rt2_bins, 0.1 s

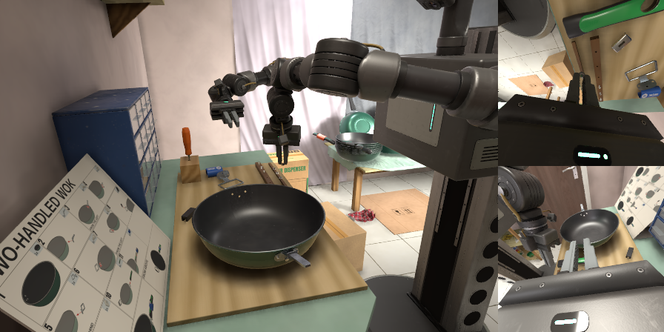R 589 -228 248, -10 96 -28, 99 11 0, 12. L 445 -169 127, -11 -27 -96, 91 -42 2, 7. Base. Camera 700 729 475, -15 -92 -36, -98 18 -5

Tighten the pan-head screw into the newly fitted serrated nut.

0 128 128 128 128 128 128 227 127 138 130 121 123 117 255 128 128 128
